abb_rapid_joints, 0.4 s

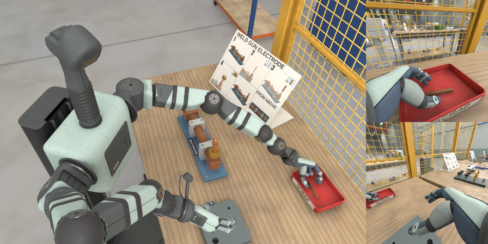R joints 137 31 48 136 42 39 49, 492 -68 1046, 36 66 -65, 88 -48 0, 70, tips 13 -2 105, 20 80 105, 5 80 105, -9 34 55. L joints 83 26 64 41 12 4 -6, 776 254 873, 48 -55 -68, -75 -66 1, 39, tips 13 -14 105, 20 -65 105, 5 -65 105, -8 -34 55. Torso joints 724. Base. Camera 545 -513 1909, -24 64 -73, 94 33 -2
T_ROB_R: MoveAbsJ [137.0,31.2,48.5,135.7,41.6,39.4,49.3], vmax, fine, tool0;
T_ROB_R: g_MoveTo 69.7;
T_ROB_R: Set_thumb [12.5,-2.0,104.7];
T_ROB_R: Set_index [19.7,80.5,105.4];
T_ROB_R: Set_middle [4.9,80.0,104.8];
T_ROB_R: Set_ring [-8.6,34.0,55.2];
T_ROB_L: MoveAbsJ [82.7,25.9,64.3,40.5,11.8,4.1,-5.8], vmax, fine, tool0;
T_ROB_L: g_MoveTo 38.8;
T_ROB_L: Set_thumb [12.6,-13.6,104.6];
T_ROB_L: Set_index [20.2,-65.1,105.2];
T_ROB_L: Set_middle [5.4,-65.0,105.0];
T_ROB_L: Set_ring [-8.2,-33.7,55.2];
Set_torso [724.5];
Set_base [0.0,0.0,0.0];

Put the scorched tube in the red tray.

T_ROB_R: MoveAbsJ [137.0,31.1,48.5,135.8,41.6,39.4,49.4], vmax, fine, tool0;
T_ROB_R: g_MoveTo 69.9;
T_ROB_R: Set_thumb [12.5,-2.6,104.2];
T_ROB_R: Set_index [20.2,80.6,105.4];
T_ROB_R: Set_middle [4.9,80.2,104.8];
T_ROB_R: Set_ring [-8.6,34.0,55.3];
T_ROB_L: MoveAbsJ [85.3,28.7,64.2,45.6,13.2,5.7,-5.6], vmax, fine, tool0;
T_ROB_L: g_MoveTo 40.4;
T_ROB_L: Set_thumb [12.7,-13.1,104.7];
T_ROB_L: Set_index [20.3,-65.7,105.2];
T_ROB_L: Set_middle [5.4,-65.8,105.0];
T_ROB_L: Set_ring [-8.2,-33.7,54.9];
Set_base [0.0,-0.1,0.0];
